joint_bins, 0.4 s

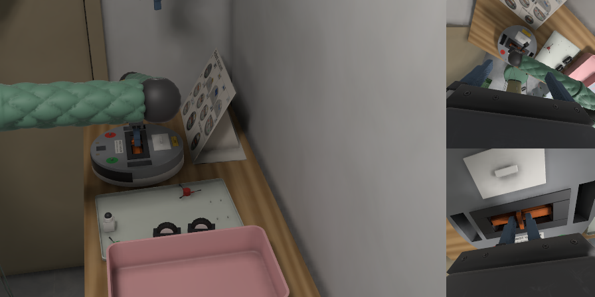R joints 86 17 -108 96 83 -71 100, 720 96 867, 0 0 -100, -33 -94 0, 22. L joints 113 32 -93 92 109 -98 61, 796 87 1347, 0 0 -100, 0 -100 0, 110. Torso joints 744. Camera 51 -1668 1921, 43 75 -50, 87 -50 0

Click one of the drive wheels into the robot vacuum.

129 128 129 129 129 126 128 50 128 128 128 128 128 128 128 255 128
